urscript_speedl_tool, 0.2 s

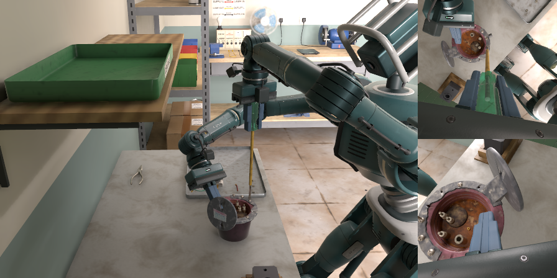R 25 603 920, 40 69 -60, -77 -10 -63, 0. L 117 370 961, 0 100 1, 89 0 47, 23. Base. Camera 703, 0 39 92, 100 1 0

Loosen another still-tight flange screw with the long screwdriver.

speedl(in_tool([0.000, 0.000, 0.000, 0.00, 0.00, 0.00]), a=5) # right
rq_move(255) # right
speedl(in_tool([0.003, -0.001, 0.017, 0.00, 0.00, 0.00]), a=5) # left
rq_move(254) # left
set_base([0.000, 0.000, 0.00])
